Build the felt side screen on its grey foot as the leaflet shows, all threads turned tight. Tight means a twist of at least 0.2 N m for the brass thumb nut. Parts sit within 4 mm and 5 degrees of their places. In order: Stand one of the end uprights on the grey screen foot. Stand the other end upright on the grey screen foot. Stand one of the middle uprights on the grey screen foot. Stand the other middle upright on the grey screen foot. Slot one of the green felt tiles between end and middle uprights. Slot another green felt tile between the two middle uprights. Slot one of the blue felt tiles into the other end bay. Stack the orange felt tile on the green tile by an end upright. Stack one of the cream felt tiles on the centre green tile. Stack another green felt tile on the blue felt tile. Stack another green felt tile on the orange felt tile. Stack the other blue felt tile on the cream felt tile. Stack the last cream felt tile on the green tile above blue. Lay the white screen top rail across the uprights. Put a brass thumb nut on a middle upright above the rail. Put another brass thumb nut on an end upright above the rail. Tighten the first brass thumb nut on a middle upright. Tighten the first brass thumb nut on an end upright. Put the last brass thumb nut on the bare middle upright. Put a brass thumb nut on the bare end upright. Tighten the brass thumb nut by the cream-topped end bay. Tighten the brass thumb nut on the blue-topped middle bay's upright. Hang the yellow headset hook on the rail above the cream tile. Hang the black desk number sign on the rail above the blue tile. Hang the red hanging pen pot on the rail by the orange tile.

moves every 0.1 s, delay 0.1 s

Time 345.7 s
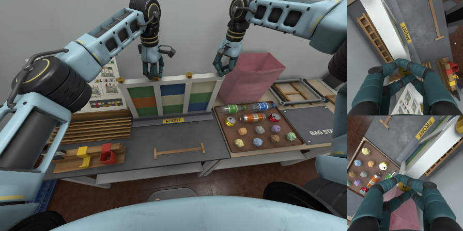C554 R553582370500600500427500569000t519489632i519498626m481513633r481505624e585523300 L480581360500600500465501406000t521497626i519489632m481504625r481511632e440541296 E494555

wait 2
Rm500478489 Lm500502500
Rt500511495i500501500m500484492r500496502 Lt499503501i500512494m500497502r500484492
Rt500501498i500511504m500495496r500486506 Lt499512504i500500498m500487505r500496497
Rt500494499i500519505m500504498r500478507 Lt499518504i500492499m500479506r500505498
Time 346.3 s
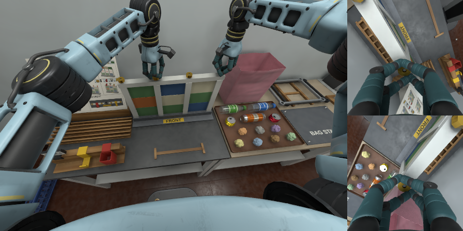C554 R553582370500600500429500571000t519489632i519498625m481513633r481505624e585523300 L480581360500600500463501407000t520498626i519492631m481504624r481512632e440541296 E494555

Rt500493499i500521506m500505498r500476508 Lt499520505i500490500m500477507r500506499
R500502498i500524507r500472508 Lt499517502i500490500m500473508
Ri500520505r500471507 Lt500508501i500492501m500472509
Ri500506501r500473506 Lt500502500i500498500m500491502
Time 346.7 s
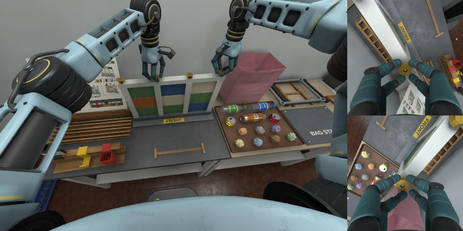C554 R553582370500600500429500571019t519482631i519517631m481517631r481492627e585522300 L480582360500600500462500407021t519519631i519482631m481484630r481517631e440541295 E494555

Rt500498500i500501500m500503500r500479503 L499498497t500499500i500499500r500503500
R499493497r500499500 L498493497t500499500m500503499
R499488497t500494500i500504500m500507500r500503499 L498487497500498500500t500504500i500495500m500498499r500506500
R500479491500495500500t500483500i500515500m500517500r500494499 L498479495500490500500t500516500i500484500m500486500r500517500
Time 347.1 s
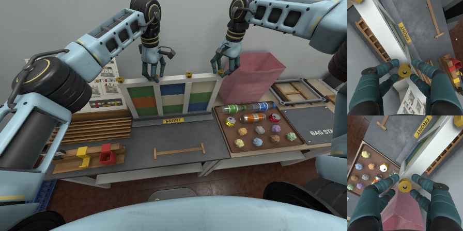C554 R553581370500600500429500571024t519480631i519521631m481520631r481471632e585522300 L480581360500600500463500407023t519520631i519480631m481479631r481520631e440541295 E494555

R502473481501490500500 L498473491500478500500t500516500
R504476464501480500500 L497478485500464500500m500488500
R505484448500472500500 L496486481500452500500
R506492438500465500500 L494494479500444500500
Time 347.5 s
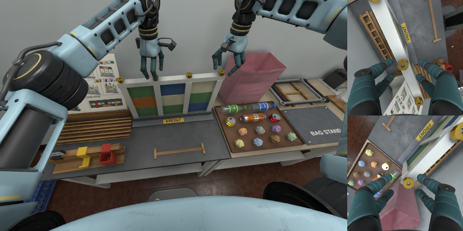C554 R554574363500600501420499560054t519464631i519534631m481535631r481465631e593518293 L479574357500600500489500401053t519535631i519466631m481466631r481535631e437538294 E494555

R506496435499463499500 L494498479500440500500
R505497438499464499500e536505467 L494499479500439500500e477496496
R505498444499467499500e530507470 L495499479500439499500e477494496
R504498455499474500500 L494499478500439499500e479495496
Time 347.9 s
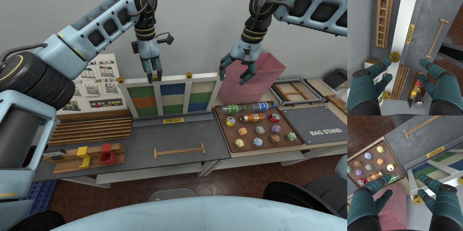C554 R557572343500600501403500524055t519464631i519535631m481536631r481464631e607519282 L478573351500600501554501416055t519536631i519465631m481464631r481536631e429537294 E494555

R502499467499481500500 L494499478499439499500e482495496
R501500480 L494500478499439500500e482491494
L495500479499439500500
R499500496499498500500 L495499479499439500500
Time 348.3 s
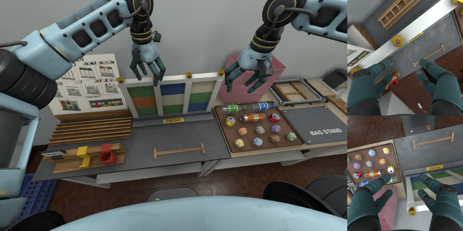C554 R558572333500600501400500503055t519464631i519535631m481536631r481464631e612521277 L476573345500600501595500470055t519536631i519465631m481464631r481536631e422535292 E494555

R499499498 L495499479500439499500
L494499479500439500500
L495499478500439500500
L495499479499439500500
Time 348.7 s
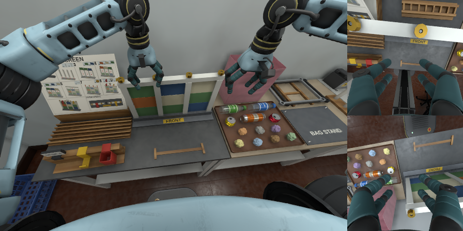C554 R558572333500600500400500502055t519464631i519535631m481536631r481464631e612521277 L475573338500600501592500538055t519536631i519465631m481464631r481536631e417534289 E494555

L495499479499439499500
L495499479499439499500
L494499479500439500500
L495499479500440500500e488492492
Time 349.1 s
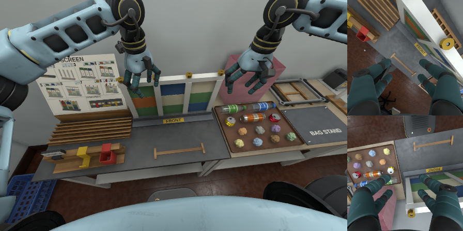C554 R558572333500600500400500502055t519464631i519535631m481536631r481464631e612521277 L474573331500600500546499589055t519536631i519465631m481464631r481536631e412534287 E494555

L495499479499440500500
L495499480499442500500
L496499481499446500500
L496499485499457500500
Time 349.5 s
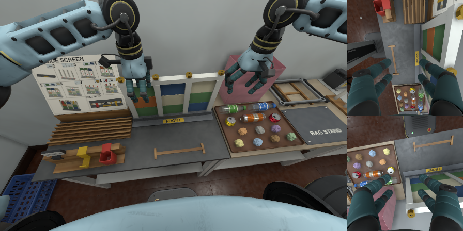C554 R558572333500600500400500502055t519464631i519535631m481536631r481464631e612521277 L473573325500600501480500598055t519536631i519465631m481464631r481536631e408531284 E494555

L497499489499470500500
L498499493500483500500
L499499496500492500500
hold
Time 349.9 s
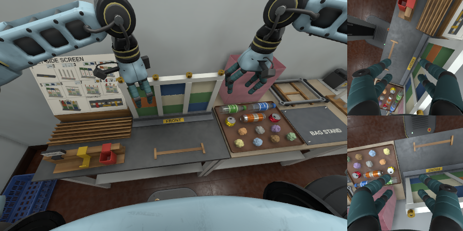C554 R558572333500600500400500502055t519464631i519535631m481536631r481464631e612521278 L472572322500600500449500586055t519536631i519465631m481464631r481536631e407530283 E494555

hold
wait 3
R500500499 L499500499
R500501500 L499501500
hold
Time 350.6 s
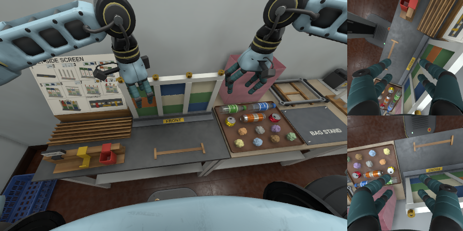C554 R558572333500600500400500502055t519464631i519535631m481536631r481464631e612521278 L472572322500600500448500585055t519536631i519465631m481464631r481536631e407530283 E494555

L500501500
R499500499
hold
hold
B500499498
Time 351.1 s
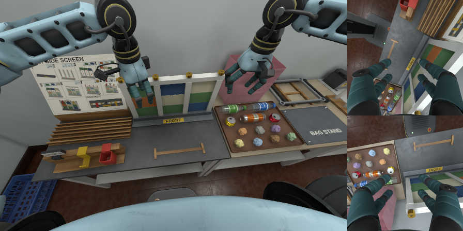C554 R558573333500600500400500502055t519464631i519535631m481536631r481464631e612522278 L472573322500600500448500585055t519536631i519465631m481464631r481536631e407530284 E494555

B503490489
B506477473
B508464457
B510456449
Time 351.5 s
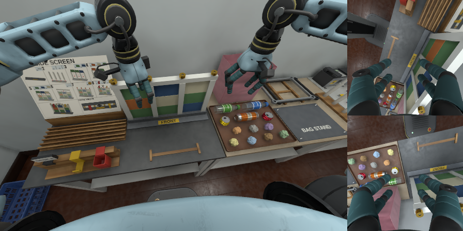C554 R559572334501600501400501502055t519464631i519535631m481536631r481464631e615522278 L473573322501600500448500585055t519536631i519465631m481464631r481536631e410530285 E494555

B510456449
B508463458
B505477473
B502492490
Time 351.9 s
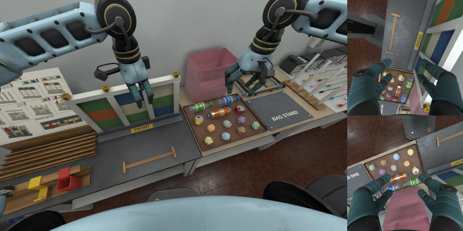C555 R557573333499600500400499502055t519464631i519535631m481536631r481464631e608521276 L471573321499600500448500585055t519536631i519465631m481464631r481536631e403530282 E494555

hold
hold
hold
hold
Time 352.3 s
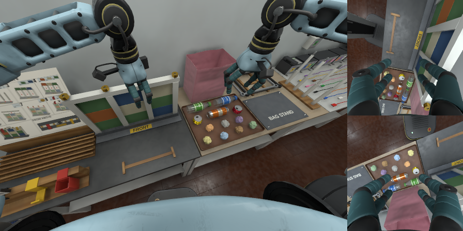C554 R559572333500600501400500502055t519464631i519535631m481536631r481464631e613521278 L472573322501600500448500585055t519536631i519465631m481464631r481536631e409530284 E494555

hold
hold
hold
hold
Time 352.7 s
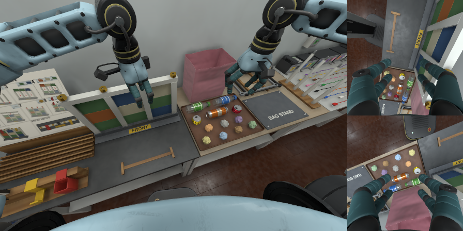C554 R558573333500600500400499502055t519464631i519535631m481536631r481464631e611522278 L472573322500600500448500585055t519536631i519465631m481464631r481536631e406530283 E494555

hold
hold
hold
hold
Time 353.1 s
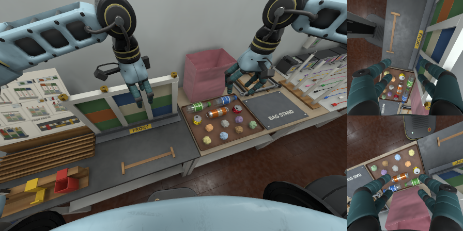C554 R558573333500600500400500502055t519464631i519535631m481536631r481464631e611522278 L472573322500600500448500585055t519536631i519465631m481464631r481536631e407530283 E494555

E504500
E523498
E553496
E587494
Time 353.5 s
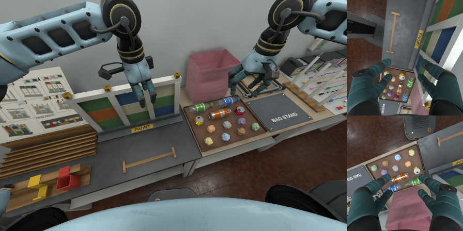C554 R567573328500600500401500510055t519464631i519535631m481536631r481464631e615522268 L480573324500600500455500589055t519536631i519465631m481464631r481536631e412530291 E499554

E612493
E623493
E617493
E595494
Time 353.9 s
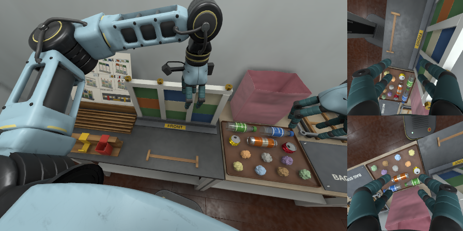C552 R605573285500600501418500557055t519464631i519535631m481536631r481464631e619522209 L527574322500600500503500600055t519536631i519465631m481464631r481536631e452531326 E527553

E560496
hold
hold
hold
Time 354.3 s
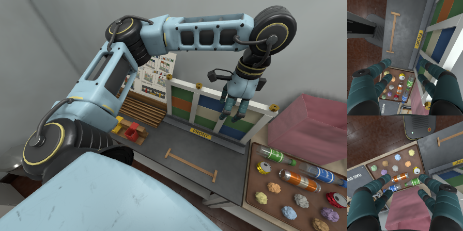C551 R614574262500600501431500572055t519464631i519535631m481536631r481464631e613523185 L546574315500600500524500597055t519536631i519465631m481464631r481536631e472531334 E539552

hold
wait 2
L493502501
L486505504
L472511508500501500500
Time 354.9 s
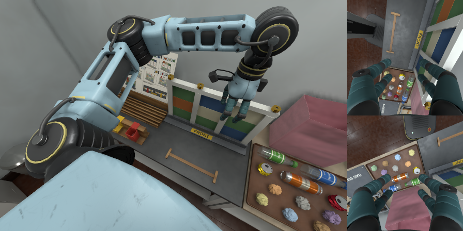C551 R615574262500600501431500572055t519464631i519535631m481536631r481464631e612523185 L544575315500600500524500597055t519536631i519465631m481464631r481536631e471532335 E539552

L460517513500502500500
L448522516
L442524518500503500500
L439525519
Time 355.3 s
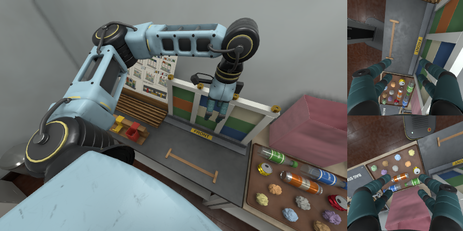C551 R615574262500600501431500572055t519464631i519535631m481536631r481464631e613523185 L530581320501600500526500597055t519536631i519465631m481464631r481536631e455536337 E539552

L438526519500503501500
L438527519
L437527519500503501500
L437527519
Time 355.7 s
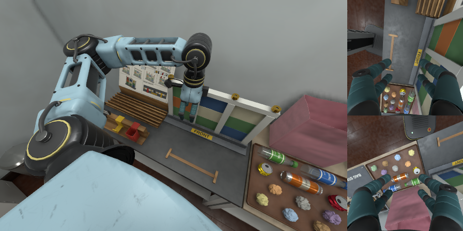C551 R615574262500600501431500572055t519464631i519535631m481536631r481464631e613523185 L510590326501600500529500596055t519536631i519465631m481464631r481536631e433543333 E539552

L437527519500503501500
L438526519
L438526519500503501500
L438527519
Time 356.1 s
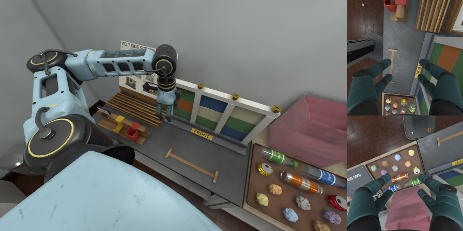C551 R615574262500600501431500572055t519464631i519535631m481536631r481464631e613523185 L489599333501600500532500595055t519536631i519465631m481464631r481536631e413548322 E539552

L438527519500503501500
Re500500500 L438527519e462507454
L438526519501503501500
L438526519
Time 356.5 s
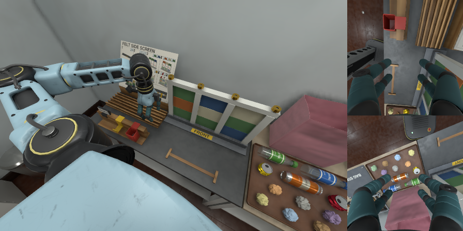C551 R615574262500600501431500572055t519464631i519535631m481536631r481464631e613523185 L469608339501600500534500594055t519536631i519465631m481464631r481536631e400550306 E539552

L438526519501503501500
L438526519
L438526520501502501500e488500470
L438527520500502501500e490501474
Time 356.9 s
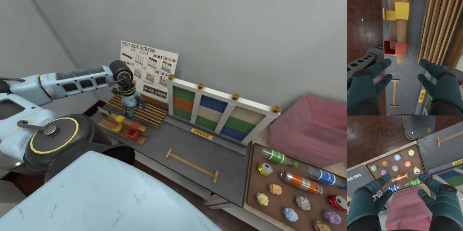C551 R615574262500600501431500572055t519464631i519535631m481536631r481464631e613523185 L449617346501600500537500593055t519536631i519465631m481464631r481536631e394550294 E539552

L439527519500503501500e493503480
L442525518
L447523517501502500500
L458517513
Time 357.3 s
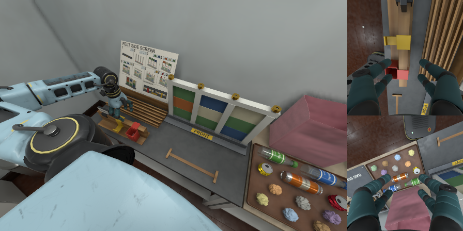C551 R615574262500600501431500572055t519464631i519535631m481536631r481464631e613523185 L429626352501600499540501592055t519536631i519465631m481464631r481536631e392551288 E539552

L470512509501501501500
L483506505501501501500
hold
hold
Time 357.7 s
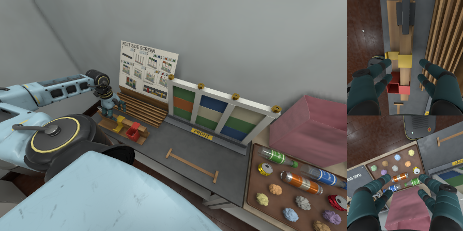C551 R615574262500600500431500572055t519464631i519535631m481536631r481464631e613523185 L422629354500600500541500591055t519536631i519465631m481464631r481536631e392550287 E539552

hold
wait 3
L502499498
hold
hold
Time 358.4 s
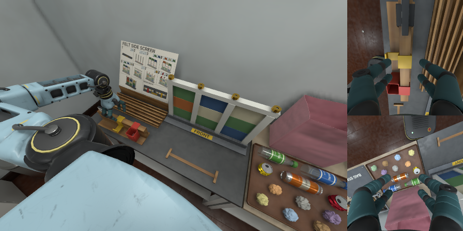C551 R615574262500600500431500572055t519464631i519535631m481536631r481464631e613523185 L422629354500600500541500591055t519536631i519465631m481464631r481536631e392550287 E539552

hold
hold
L500504499
L500510498
L500518498
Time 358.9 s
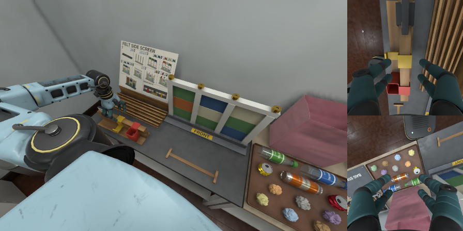C551 R615574262500600500431500572055t519464631i519535631m481536631r481464631e613523185 L422630354500600500541500591055t519536631i519465631m481464631r481536631e392550288 E539552

L501523498i500501500m500501500r500499500
L500525498t500496499i500506499m500506499r500494499e503504508
L501523498t500495500i500505500m500505500r500495500
L500519499t500498500i500501500m500502500r500498500
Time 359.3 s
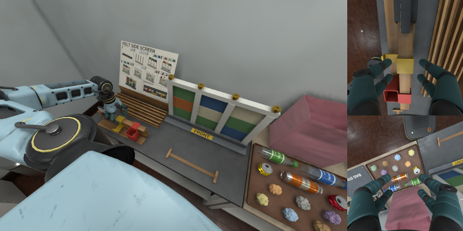C551 R615574262500600500431500572055t519464631i519535631m481536631r481464631e613522185 L422638354500600500541500591049t519533631i519468630m481467631r481533631e393551291 E539552

L500515499t500496500i500506500m500507499r500493499
L500510499t500496500i500504500m500505500r500495500
Lt500495500r500495500
Lt500495500i500504500m500504500r500496500
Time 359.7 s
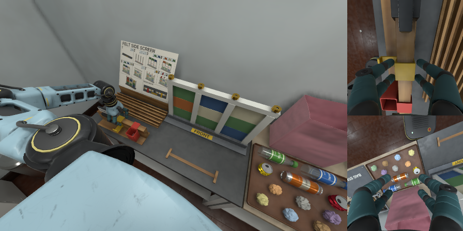C551 R615574262500600500431500572055t519464631i519535631m481536631r481464631e613522185 L422642354500600500541500591041t519529631i519472631m481472631r481528631e393551292 E539552

L500499499t500499500i500502500m500502500r500498500
Lt500496499i500508499m500507499r500492499
Lt500493498i500512497m500512497r500488497
Lt500492498i500513497m500513497r500487497
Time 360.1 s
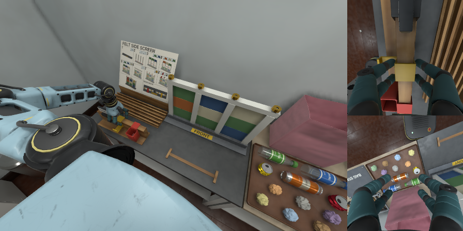C551 R615574262500600500431500572055t519464631i519535631m481536631r481464631e613522185 L422642354500600500541500591035t519526630i519475631m481475631r481525631e393551292 E539552

hold
Lt500494499
hold
L500496499
L500489499
L500477499
L500463499
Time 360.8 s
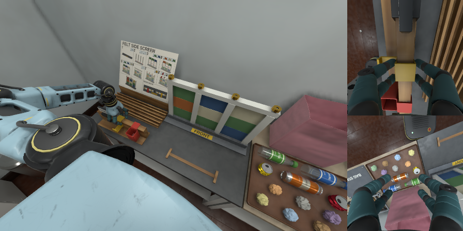C551 R615574262500600500431500572055t519464631i519535631m481536631r481464631e613522185 L422640354500600500541500591034t519526630i519475631m481475631r481525631e393551291 E539552

L504450498e495499484
L509441496e495499484
L522443494e497500491
L537453489e501499503
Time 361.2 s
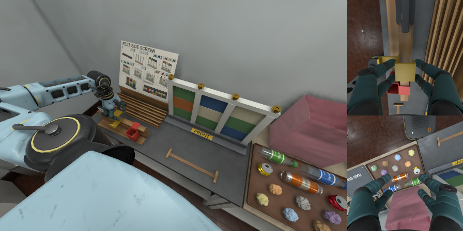C551 R615574262500600500431500572055t519464631i519535631m481536631r481464631e613523185 L424625353500600501541499591034t519526630i519475631m481475631r481525631e392550286 E539552

L551465486e504500513
L560474484e507500522
L564479483500501500500e510502528
L566481482
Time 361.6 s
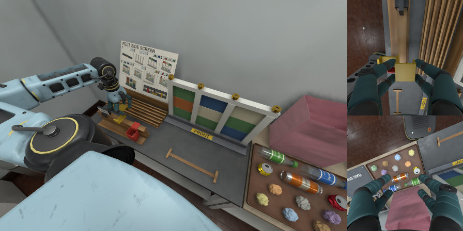C551 R615574262500600500431500572055t519464631i519535631m481536631r481464631e613522185 L441613350500600501541500591034t519526630i519475631m481475631r481525631e393550292 E539552

L566482482
L566482482
L566482481499501499500
L566482481
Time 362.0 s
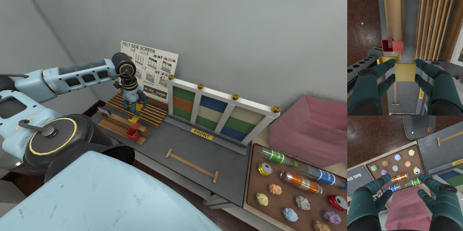C551 R615574262500600500431500572055t519464631i519535631m481536631r481464631e613523185 L462607345499600501542500591034t519526630i519475631m481475631r481525631e399550305 E539552

L566483481
L566483482
L566483482
L566482482500501499500
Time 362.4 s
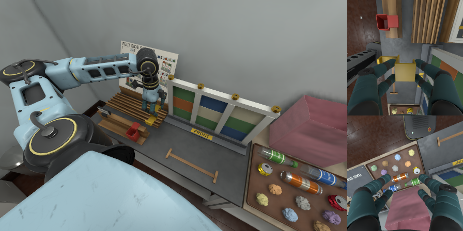C551 R615574262500600500431500572055t519464631i519535631m481536631r481464631e613523185 L484602339499600500542500591034t519526630i519475631m481475631r481525631e413548321 E539552

L566482482e561492538
L566482482e564490533
L566482482e567486527
L566482482
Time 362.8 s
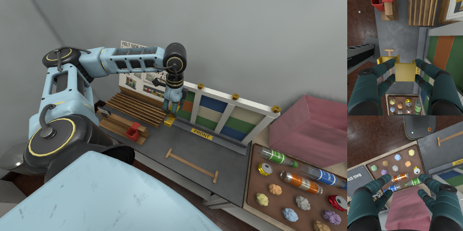C551 R615574262500600500431500572055t519464631i519535631m481536631r481464631e613523185 L506596334499600500543500590034t519526630i519475631m481475631r481525631e433545333 E539552

L566482482
L565482482500501499500
L565482482
L565482482
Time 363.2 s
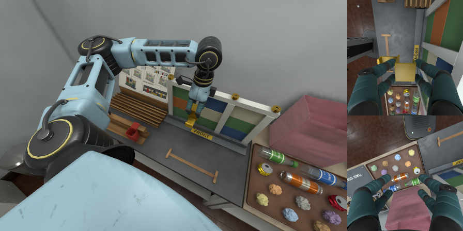C551 R615574262500600500431500572055t519464631i519535631m481536631r481464631e613522185 L528590329499600500543500590034t519526630i519475631m481475631r481525631e455541338 E539552

L566482483
L566483484
L564484487
L562486493
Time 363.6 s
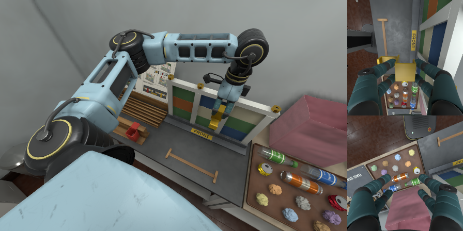C551 R615574262500600500431500572055t519464631i519535631m481536631r481464631e613523185 L550584324499600500544501590034t519526630i519475631m481475631r481525631e478538334 E539552

L558489500
L555492508
L547495514
L537498518
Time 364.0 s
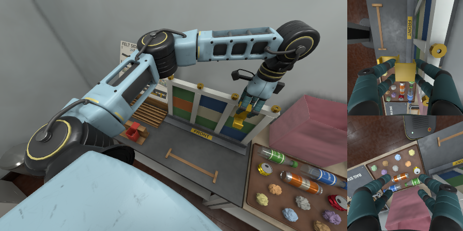C551 R614574262500600501431500572055t519464631i519535631m481536631r481464631e612523185 L569581324499600499544501590034t519526630i519475631m481475631r481525631e496536325 E539552

L526500520
L516501520
L508502516501501499500
L503502510
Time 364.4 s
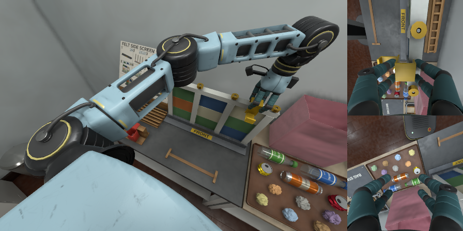C551 R614574262500600501431500572055t519464631i519535631m481536631r481464631e612523185 L578581330499600499544501590034t519526630i519475631m481475631r481525631e504537319 E539552

L500502505
hold
hold
hold
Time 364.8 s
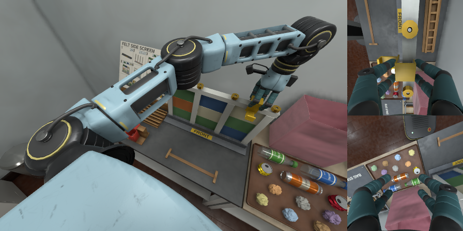C551 R614574262500600501431500572055t519464631i519535631m481536631r481464631e612523185 L579582332500600500545500589034t519526630i519475631m481475631r481525631e504537318 E539552

hold
hold
L497500500
L495500500
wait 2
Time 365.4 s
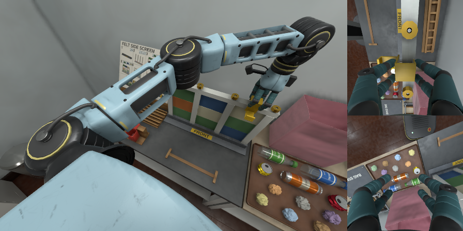C551 R614574262500600501431500572055t519464631i519535631m481536631r481464631e612523185 L579582332500600500545500589034t519526630i519475631m481475631r481525631e504537319 E539552

hold
hold
L500500502500499500500
L502500504
L503501505500499499500
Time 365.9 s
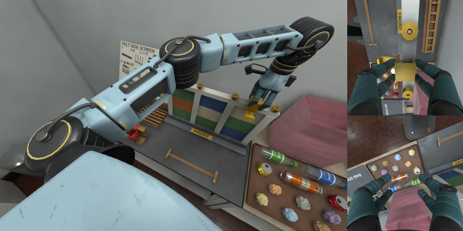C551 R614574262500600501431500572055t519464631i519535631m481536631r481464631e612523185 L579582333500600500544500590034t519526630i519475631m481475631r481525631e504537318 E539552

L503502505
L501503504
L499504502
L498505500
